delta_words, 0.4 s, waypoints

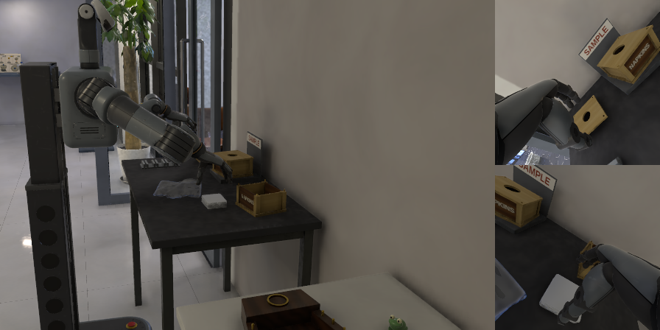R -119 543 1752, 1 99 15, 94 -6 33, 96, tips 17 -10 123, 29 103 124, 6 104 125, -18 104 121. L -287 476 2252, 19 95 26, -93 26 -25, 66, tips 16 -5 123, 27 -88 125, 6 -88 124, -16 -88 121. Base. Camera 1460, 1 26 96, 100 -2 0

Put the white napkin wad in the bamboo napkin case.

R right 1 down 42 away 1 tipaway 0t500500500i500500500m500500500r500499500 L right 0 open 1t500500500i500500500m500500500r500500500 B500500500
